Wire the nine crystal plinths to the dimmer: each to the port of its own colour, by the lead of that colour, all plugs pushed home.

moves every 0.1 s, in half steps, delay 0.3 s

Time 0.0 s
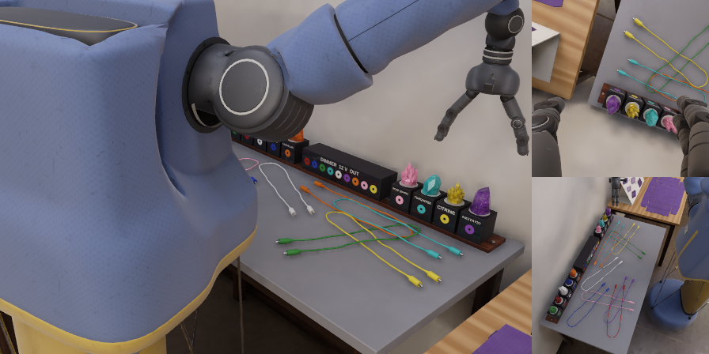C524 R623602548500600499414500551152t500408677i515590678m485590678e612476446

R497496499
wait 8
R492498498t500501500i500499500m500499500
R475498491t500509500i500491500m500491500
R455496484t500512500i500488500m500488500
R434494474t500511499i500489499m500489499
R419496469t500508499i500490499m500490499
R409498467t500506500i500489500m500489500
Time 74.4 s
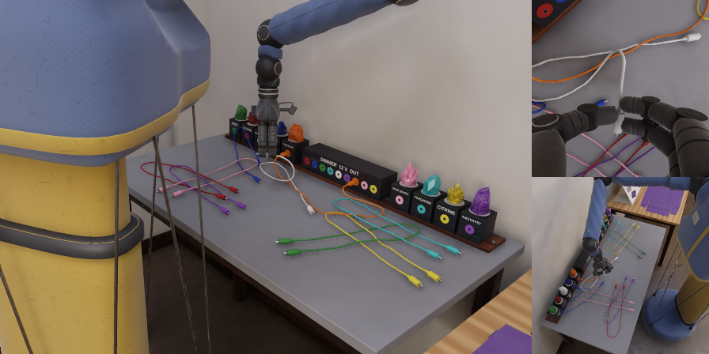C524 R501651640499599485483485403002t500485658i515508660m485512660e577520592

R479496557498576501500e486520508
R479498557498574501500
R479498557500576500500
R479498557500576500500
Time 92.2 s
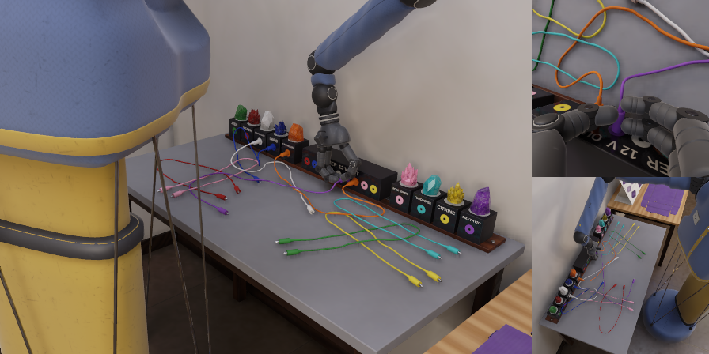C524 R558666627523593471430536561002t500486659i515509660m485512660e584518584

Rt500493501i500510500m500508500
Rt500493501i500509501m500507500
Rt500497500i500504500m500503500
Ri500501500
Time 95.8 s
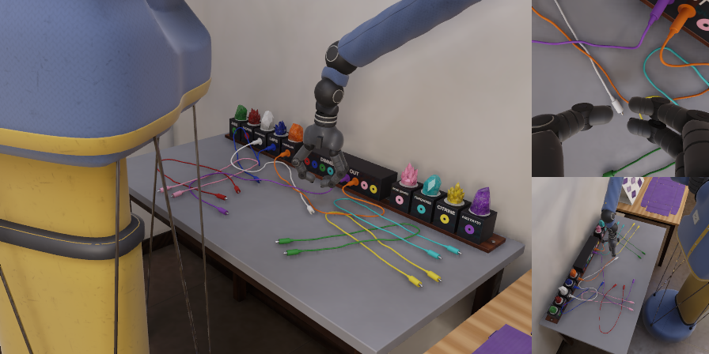C524 R537656599496600502596505471018t500479658i515519660m485520660e609508540

R487538475498464496500
R491536484502484499500
R496528493502496499500
R498516496500500500500
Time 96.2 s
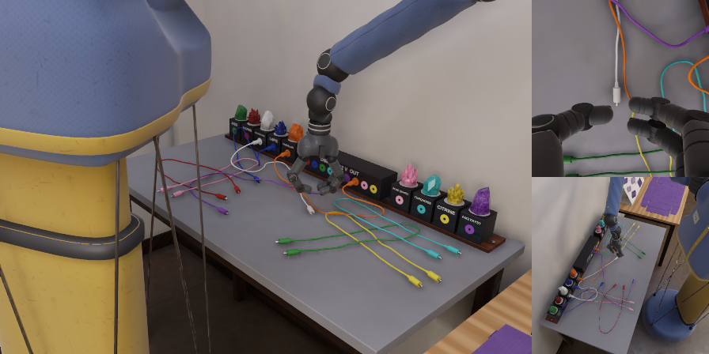C524 R535663593500600499598500521018t500479658i515519660m485520660e606511546

hold
hold
hold
R495504512
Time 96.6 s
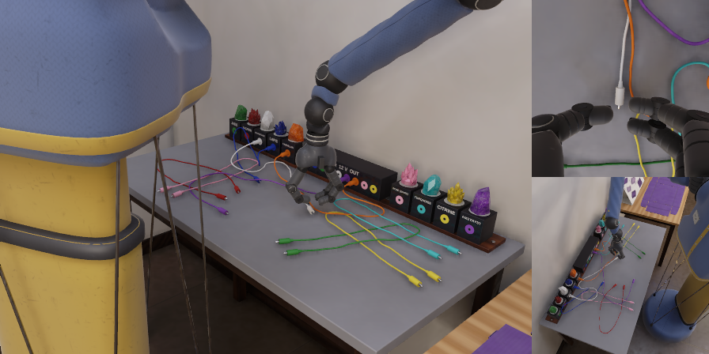C524 R534667592500600500597500523018t500479658i515519660m485520660e606514546

R490514524
R489526526
R489532522
R495528512
R497518504t500504500i500496500m500496500e496506509
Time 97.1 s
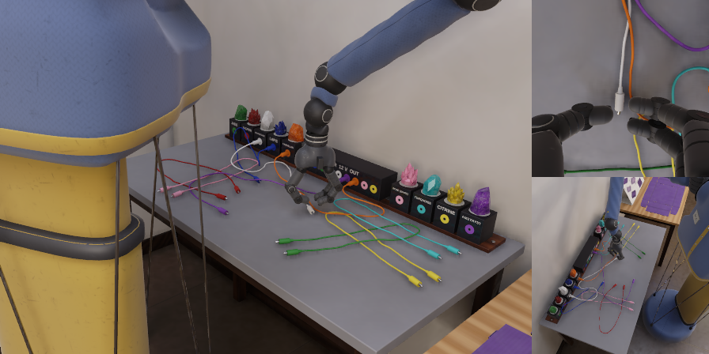C524 R534669595500600500597500523018t500479658i515519660m485520660e605515549

R497506499i500495500m500495500e497504504
Rt500504500i500500501e501502497
R496500497t500503500i500502500m500495500
Rt500503500m500495500
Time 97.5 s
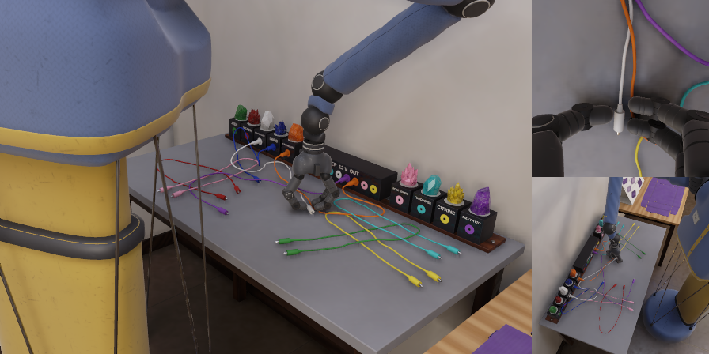C524 R533676598500600500597500523016t500480658i515519660m485519660e602519553

Rt500498500i500500501m500500501
Rt500501498i500497499m500498499
hold
Ri500497499
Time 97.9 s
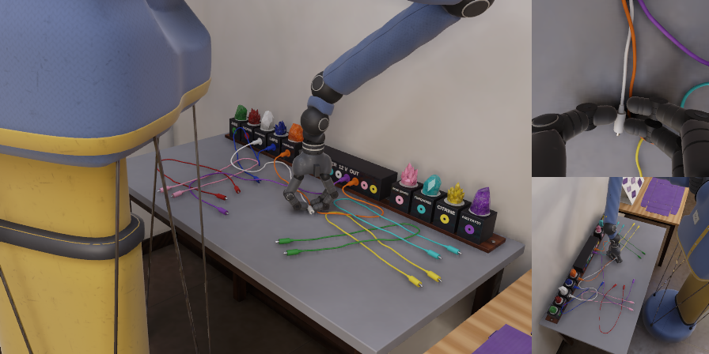C524 R533676599500600500597500523009t500485659i515518660m485515660e602519553

hold
Rt500502500
Rm500498500
Rt500503499i500499500m500497499
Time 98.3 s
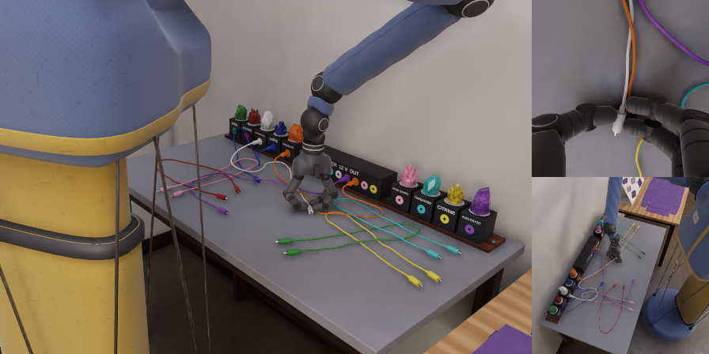C524 R533676599500600500597500523007t500485657i515514659m485514659e602519553

Rt500503499i500498500
Rt500504499m500496499
Rt500504498i500497499
Rt500505498i500497499m500495499
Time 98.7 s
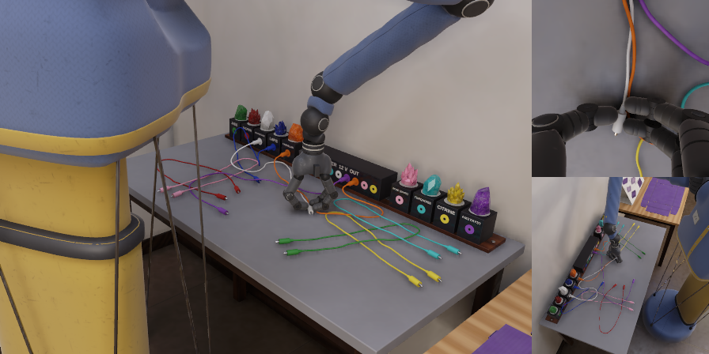C524 R532676598500600500597500523006t500486657i515514659m485514659e602519553

R499496498t500505497i500496498m500494498
R499480498t500506497
R497462499500504500500t500507496i500495498m500493497
R498448501501524502500
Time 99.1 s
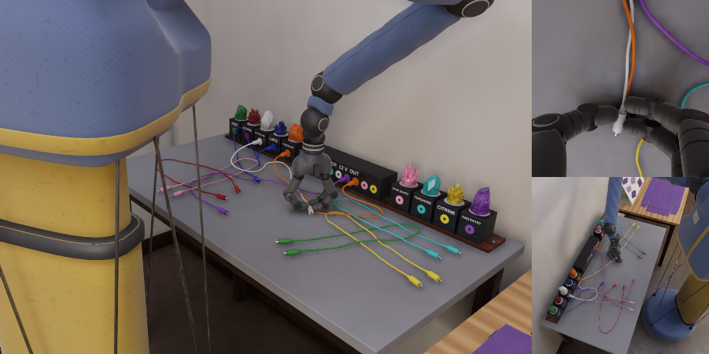C524 R532676598500600500597500523005t500486658i515513659m485514660e602519553

R499446503500546504500t500508496i500495498m500492497
R498450505501562506500i500494497
R501458506501572506500t500509495m500491496e516488462
R503464510503576505500e514492463
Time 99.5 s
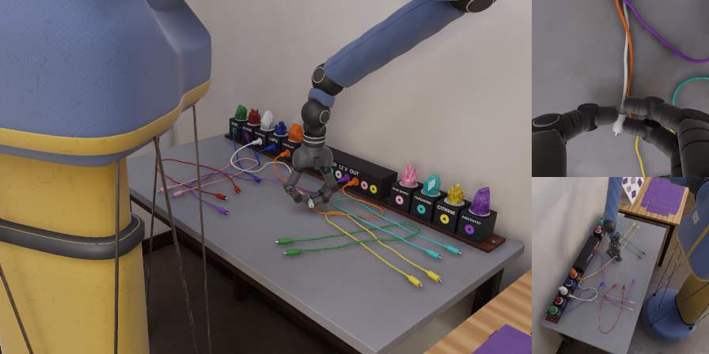C524 R533667598499600500599501510005t500486658i515513659m485514660e605515548

R500470513506574506500t500510494i500493497m500490495e513496461
R499474512506574506500e512496464
R500474513505576504500t500511493i500492496
R501478515506576503500
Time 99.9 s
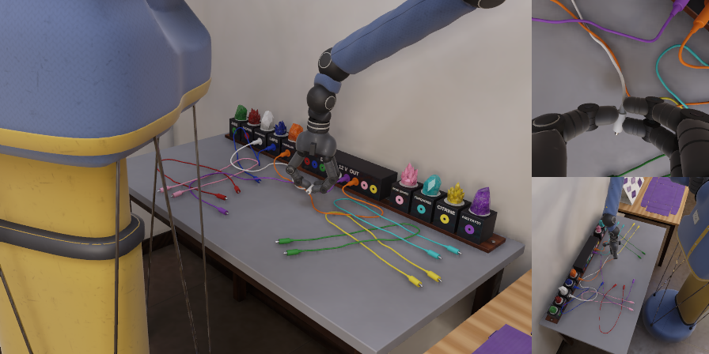C524 R533659601495600504590506457004t500486658i515512659m485513660e608513540

R502480517508576502500t500512492i500491495m500489494
R502484517507576501500
R502486520507576501500e497506506
R501488522508576498500t500514492i500490495m500488494e494506519
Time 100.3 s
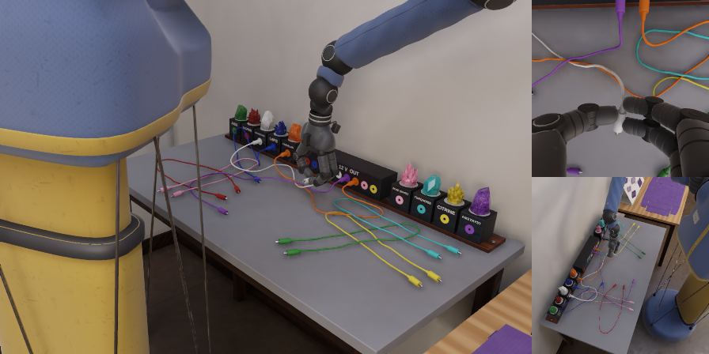C524 R534654604496599510557511419004t500486658i515512659m485513660e609513536

R500490525508574498500e489512526
R501494522507574496500t500515491i500490494m500487493e486514537
R502496520504572495500e481514549
R500496521504572495500t500516490i500488493m500485492e478514555
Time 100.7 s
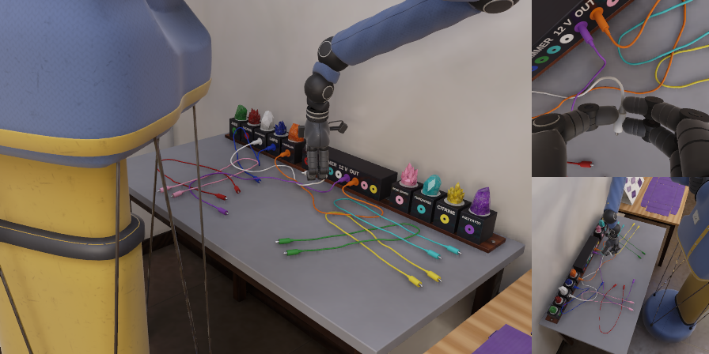C524 R535652608503599516503516401004t500486659i515512659m485513660e608515538

R499496523504572495500e473516560
R499498523503572494500e468516567
R502500524502572492500t500517489i500487493m500484492e464516572
R502500524502574492500e459504579
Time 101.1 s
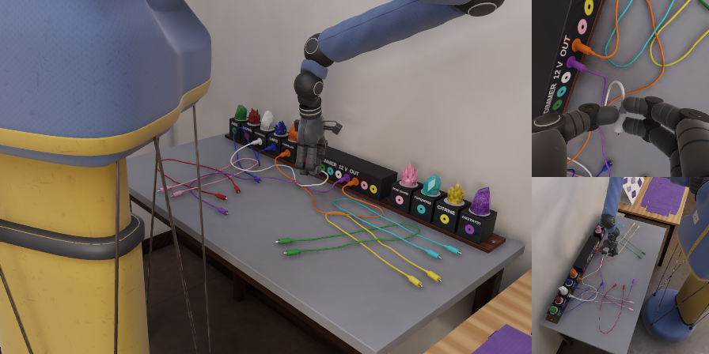C524 R536651614515598515451521416004t500487659i515512660m485514661e604517548

R503502526500576491500t500518488i500486492m500483491e451464604
R505504527498576492500e444436615
R509504529498576492500t500519487i500485491m500482490e447450595
R511506528498576492500e451470574
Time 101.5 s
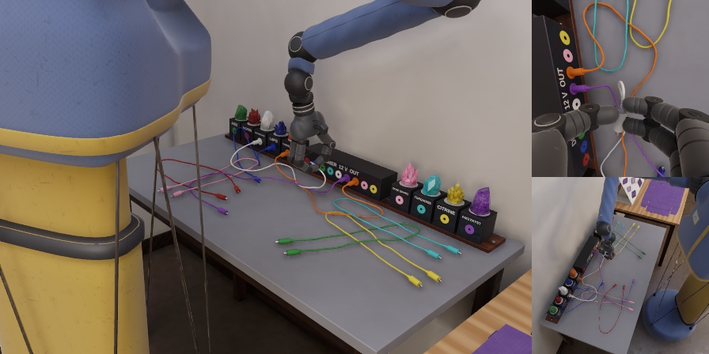C524 R538652619525596507414526455003t500487659i515512660m485514661e597520564

R513510525496576493500e459494554
R518518524494576494500t500520485i500484490m500481489e463498545
R521524523494574494500e471510531
R524528519497556495500e480526518
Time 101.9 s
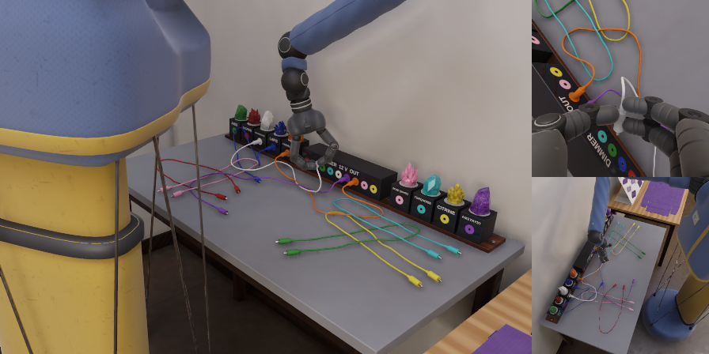C524 R540654625530595489405531509003t500487659i515511660m485514661e585509585

R524536510499532498500t500521485i500483490m500480489e492532502
R522534502500514500500
R515524499t500522484i500483489m500479488
R506512499
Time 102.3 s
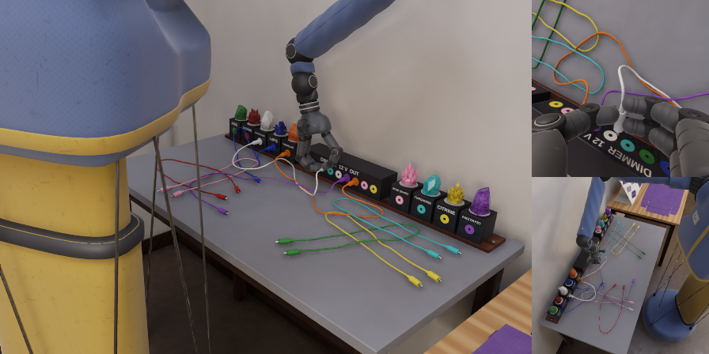C524 R545659630523593471424536554003t500487659i515511660m485514661e579511592

R502504499t500523483i500482489m500478487
hold
hold
hold
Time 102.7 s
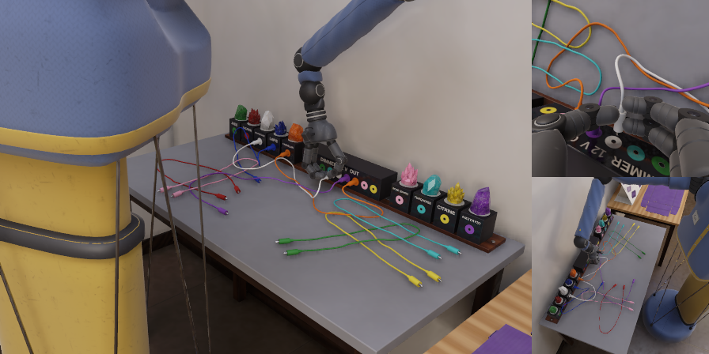C524 R549665630521593470427536558003t500487659i515511660m485513661e579515591

hold
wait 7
R497496499502506495500
R496496500506512490500
R498496501505510493500
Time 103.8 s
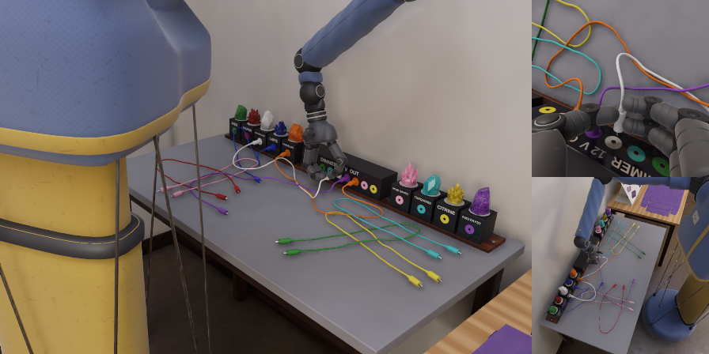C524 R549666630522593470427536558003t500487659i515511660m485513661e579516591

hold
R501496502
R501496502
R501496502
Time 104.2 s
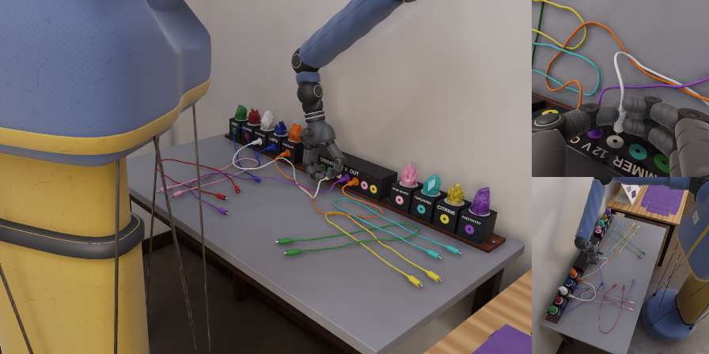C524 R549665631524593471432537564003t500487659i515511660m485513661e578516591

R501498502
R501498502
R501496502
R501496502
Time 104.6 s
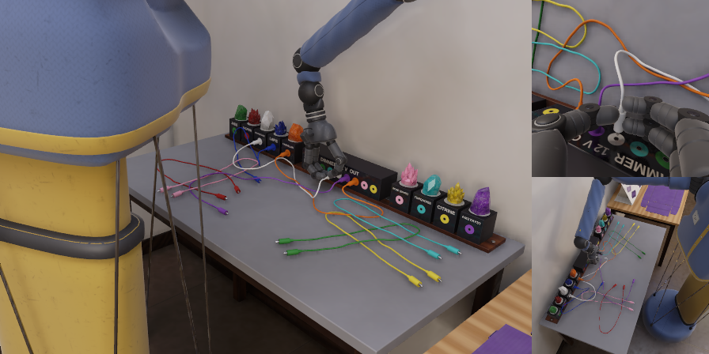C524 R549665631524593471432537564003t500487659i515511660m485513661e578516591

R501496502
R501498502
R501498502
R503496501
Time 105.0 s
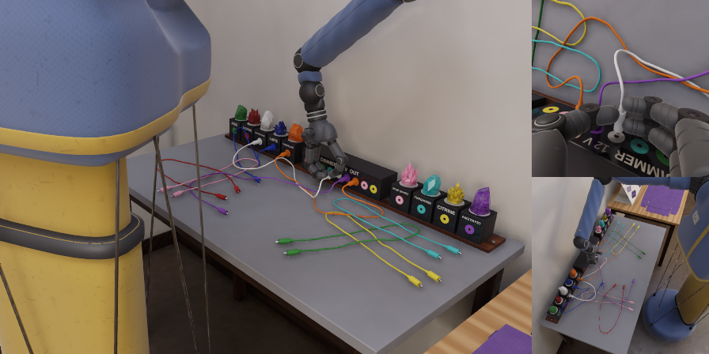C524 R550665632524593471432537564003t500487659i515511660m485513661e578516591

R503496501
R501496502
R501496502
R497496499
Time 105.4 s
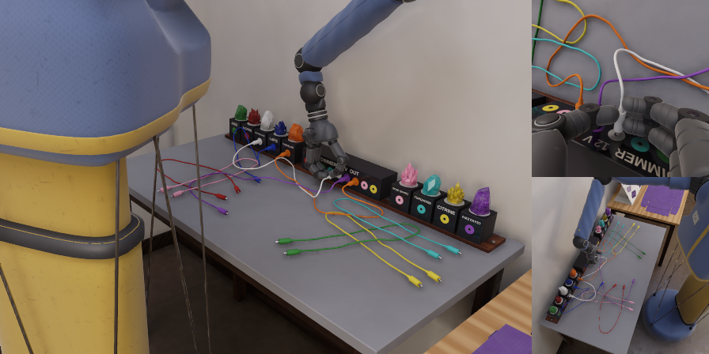C524 R551665632524593471432537563003t500487659i515511660m485513661e578516591

hold
hold
hold
hold
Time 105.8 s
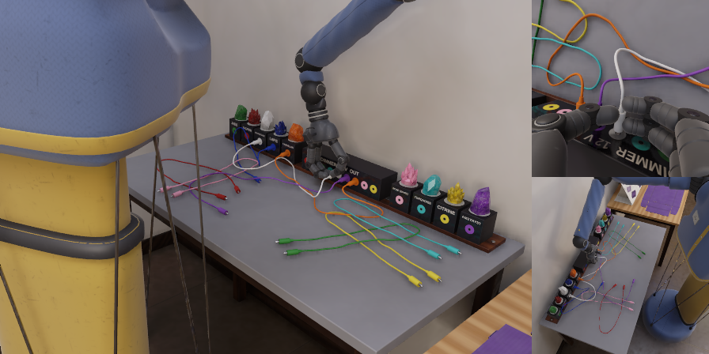C524 R551665632524593471432537564003t500487659i515511660m485513661e578516591

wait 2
R500496504
R504496507501500502500
R507496510
R507496508502500499500
hold
R504494507
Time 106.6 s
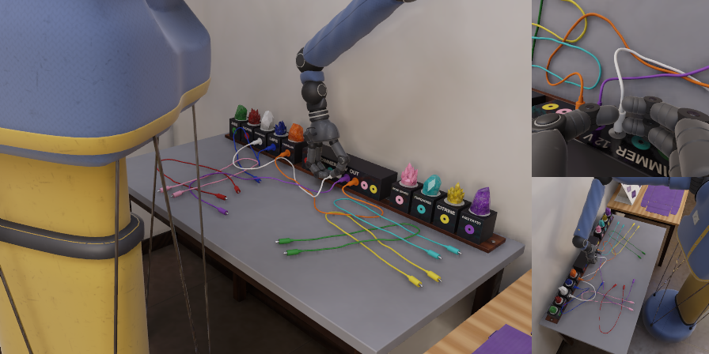C524 R552665633523593471432537564003t500487660i515511660m485513661e578516591

R505494509
R507494508
R503496505
hold
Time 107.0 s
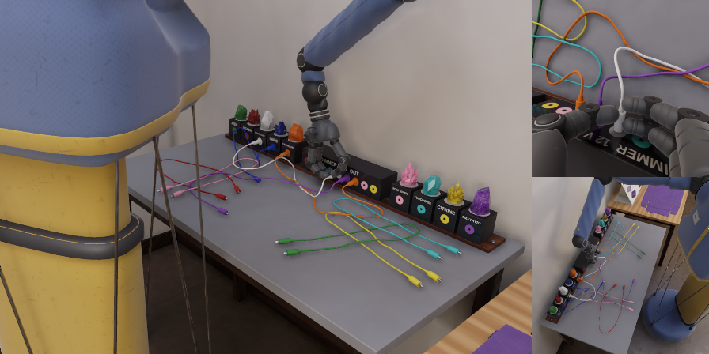C524 R552665633523593471432537564003t500487660i515511660m485513661e579516591

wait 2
R504494507
R505494509
hold
R507494510
hold
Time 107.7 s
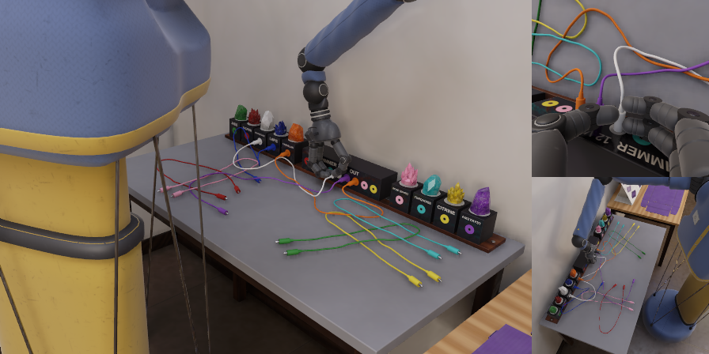C524 R553665634523593471432537564003t500487660i515511660m485513661e579516591

hold
hold
hold
hold
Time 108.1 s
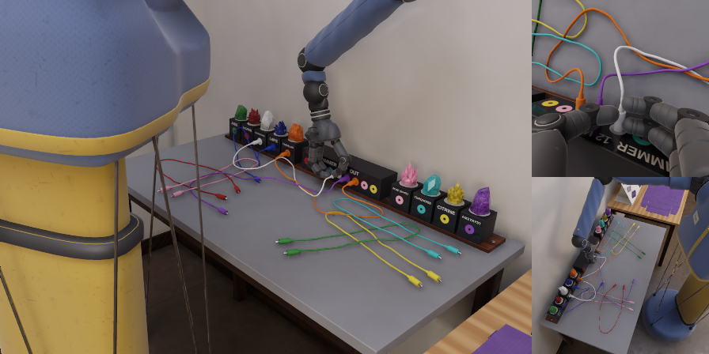C524 R553666634523593471432537564003t500487660i515511660m485513661e578516591

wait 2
R504494507
R500494504t500524482i500482488
Rt500517487i500488491m500484490
Rt500503495i500499497m500496496
Rt500494499i500508500m500505499
Rt500492499i500509500m500507499
Rt500492500i500508501m500507500
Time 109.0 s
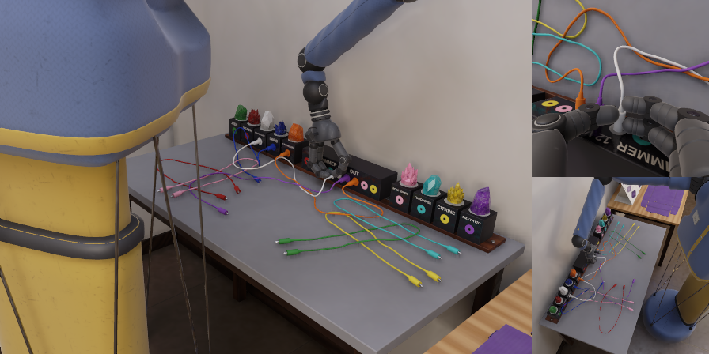C524 R553666634523593471432537564003t500486659i515511660m485513661e579516591

Rt500496500i500503500
Rt500499500m500503500
R496494497t500501500
R485482492
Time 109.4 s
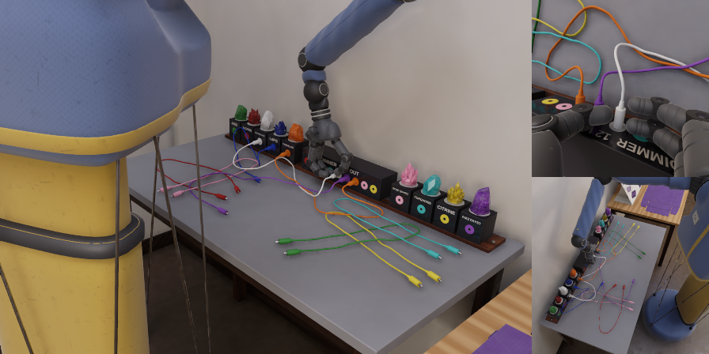C524 R553665635523593472432537564018t500478658i515519660m485519660e579516591

R472466486500502500500m500499500
R470452466501510502500m500498500
R481448444504518503500e538472461
R512458421506530503500e560462431
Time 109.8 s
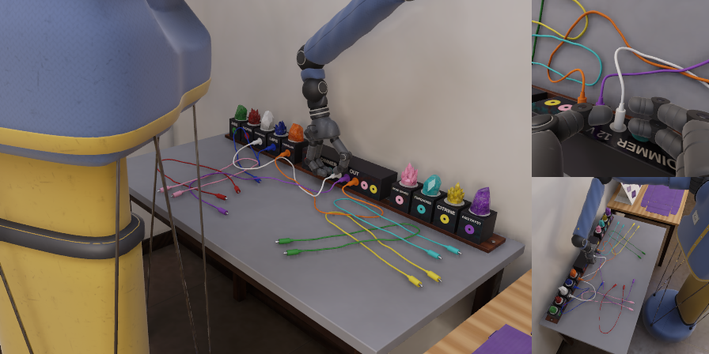C524 R551663634523593472432536564019t500479658i515519660m485521660e579515591

R538472402507542505500e579474394
R555488400508548507500e583490371
R561498406507550505500
R561500410509552504500
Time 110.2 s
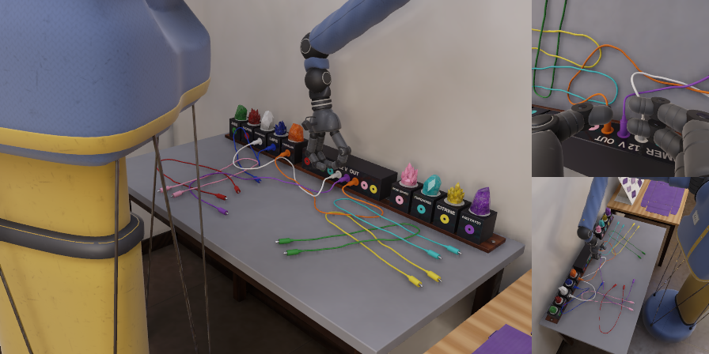C524 R551654620517594472444533576018t500479658i515519660m485520660e588508581

R561498415511554503500
R562500412512556501500
R559500411512556501500e539494349
R560500409512558498500e530488350
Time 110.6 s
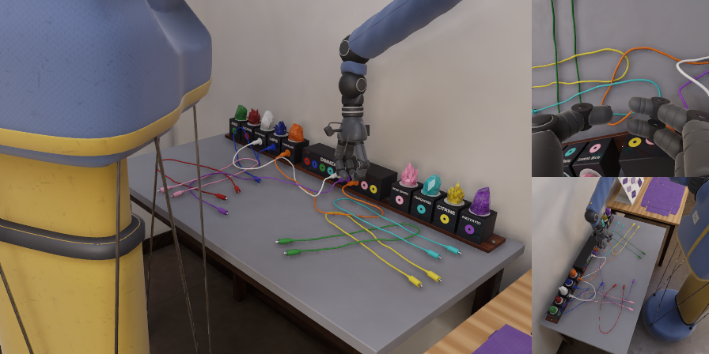C524 R564654599503597475477525594018t500479658i515519660m485519660e605506552

R563500407513560495500e522486343
R565502406513562495500
R567502400512562496500
R566502399510558493500
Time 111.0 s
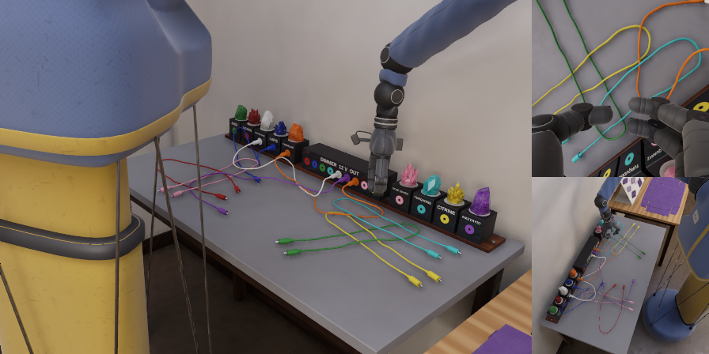C524 R579654578495599487526514595018t500479658i515519660m485519660e615504509

R566502399509554491500
R563508402507548492500
R558516414506538494500
R548524429504528495500
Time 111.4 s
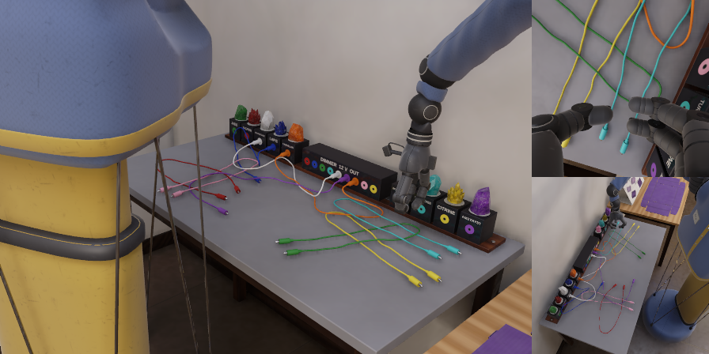C524 R594656556496600496566505575018t500479658i515519660m485519660e614501477

R533534448503516496500
R520540469501508497500
R506534485
R500524496
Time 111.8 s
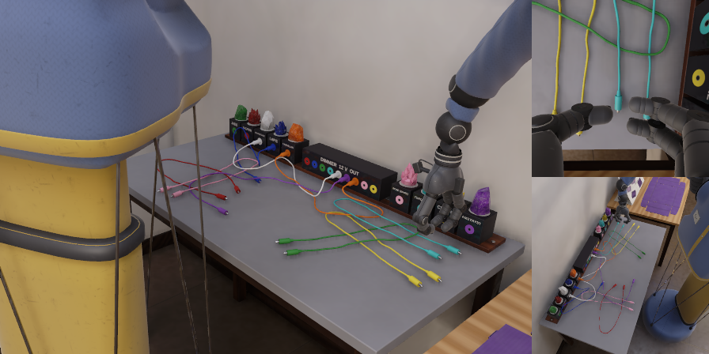C524 R605662540499600500581501558018t500479658i515519660m485519660e611499463

R496510497
hold
hold
hold
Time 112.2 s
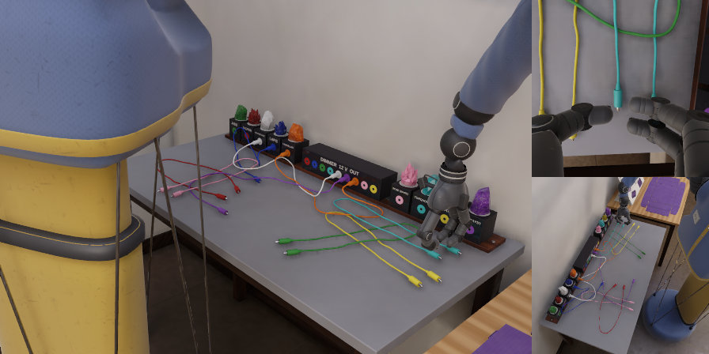C524 R607668538499600500582501557018t500479658i515519660m485519660e612500465

hold
R498498501
hold
R498496501
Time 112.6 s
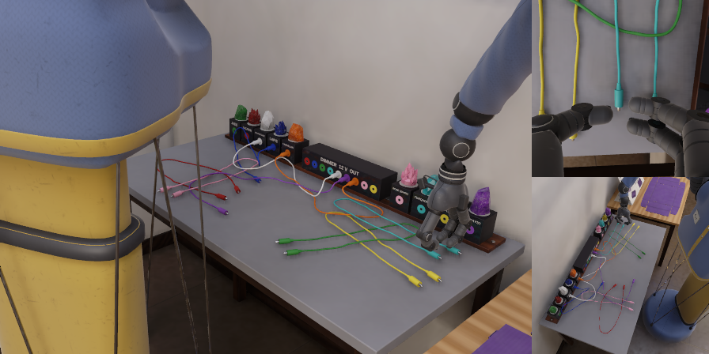C524 R607668538499600500582500557018t500479658i515519660m485519660e612501465

hold
hold
R488506507502496499500
R480516513502494499500
R479526516499494498500e509516545
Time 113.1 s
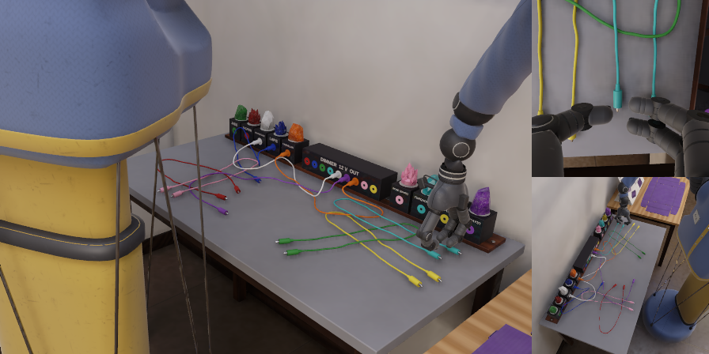C524 R607668539499600500582500557018t500479658i515519660m485519660e612501465

R483532514499494498500
R490526510
R494518497
R496506497
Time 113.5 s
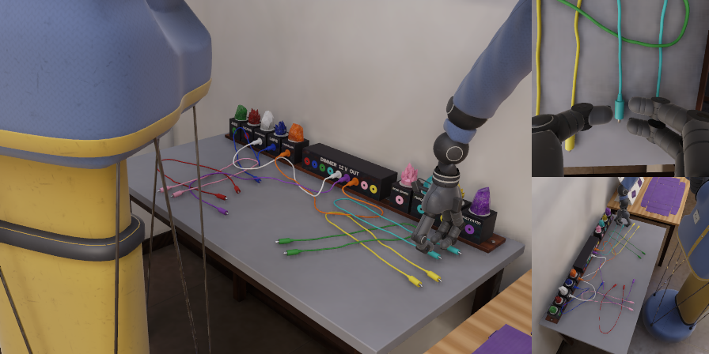C524 R603673542500600500580500560018t500479658i515519660m485519660e613503473

hold
Rt500500501
hold
Ri500500501
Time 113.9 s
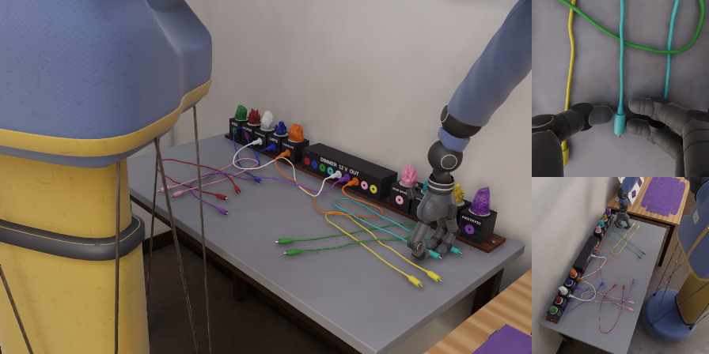C524 R603676542500600500579500561018t500479658i515519660m485519660e613504474

Rt500503501i500496501m500496501
Rt500504500
Rt500504500i500495500m500495500
Rt500504500i500495500m500495500
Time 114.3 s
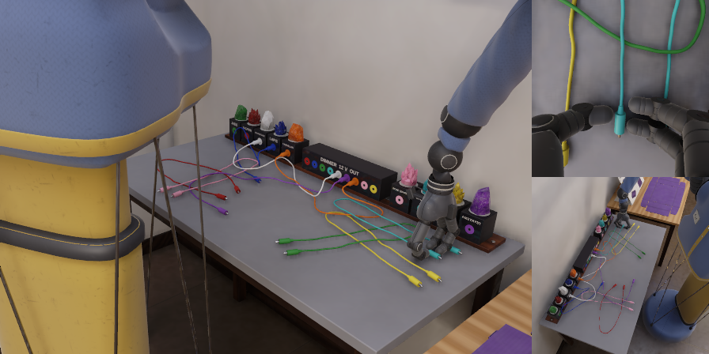C524 R603676542500600500579500561017t500480658i515519660m485519660e613504475

Rt500498500i500495500m500499500
Ri500495500m500501500
Rt500498500i500495500
Ri500495500
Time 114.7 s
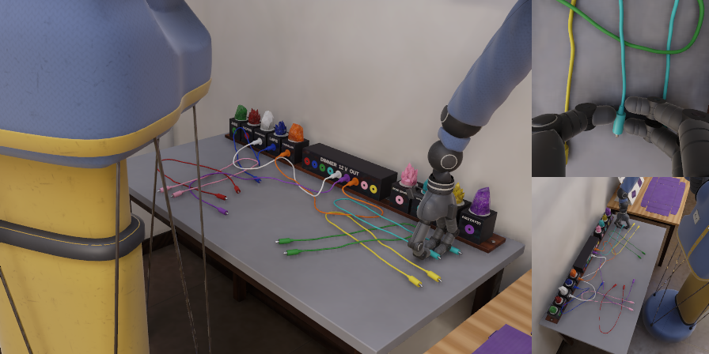C524 R603676542500600500579499561008t500484658i515514660m485515660e613504475

Ri500495500
Rt500504499i500497499m500497499
Rt500513493i500491494m500490495
Rt500521488i500485490m500483491
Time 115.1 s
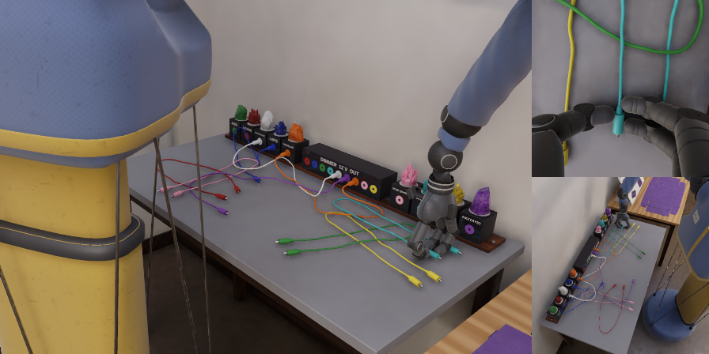C524 R603676542500600501579499561009t500481658i515509660m485515660e613504474

Rt500522486i500482489m500481490
Rm500482490
Ri500482489m500482490
Rt500520487m500481489
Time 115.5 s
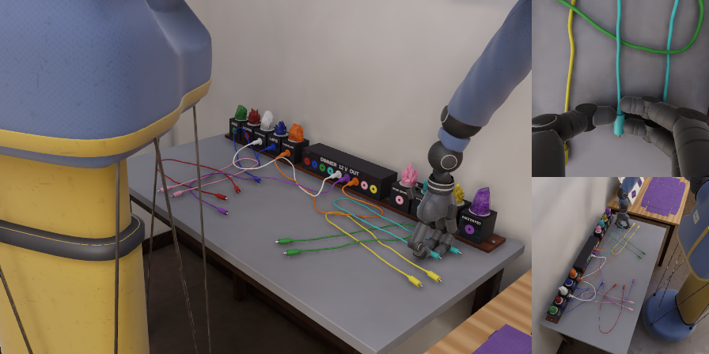C524 R603676542500600501579499561004t500485657i515508659m485514659e613504475

hold
hold
hold
hold
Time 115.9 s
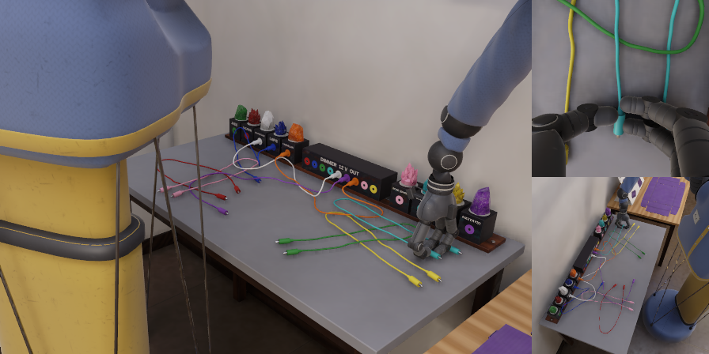C524 R603676542500600501579499561003t500486657i515508660m485513660e613504475

R497480499
R497462499500496500500
R496444500502484499500t500518489i500483490m500484491
R496430502504470498500t500515492i500486492m500486493
R494428510505454497500t500516491i500485491m500485492
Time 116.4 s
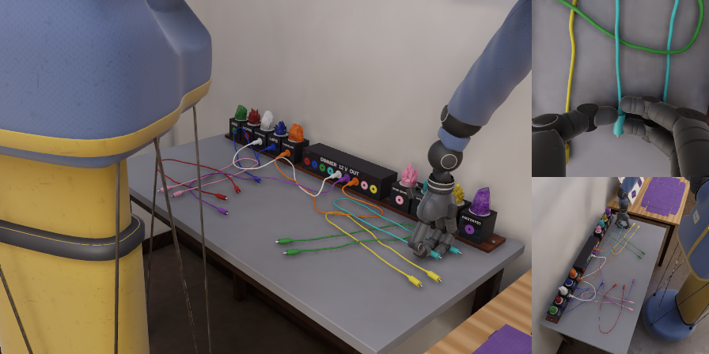C524 R603675542500600500579499561003t500486657i515508660m485513660e613504473

R492436515505440497500t500518489i500483490m500483491
R490448524505434497500t500520487i500481488m500481489
R489456531508432498500t500521486
R487468539509430500500i500480488m500481488
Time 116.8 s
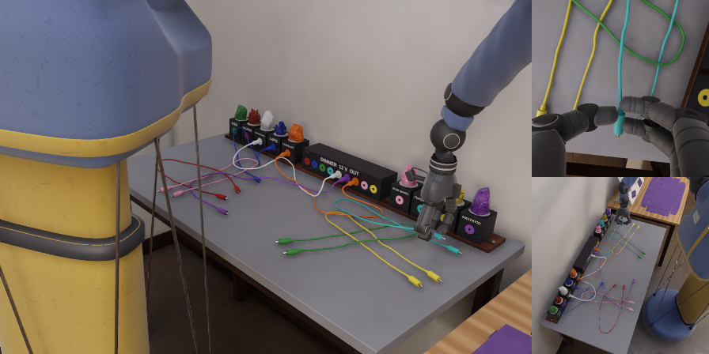C524 R602660544501600504559496581003t500486657i515508660m485513660e611498461

R485478544507430501500
R484490547508430502500
R486500551509432504500
R486510551507432505500
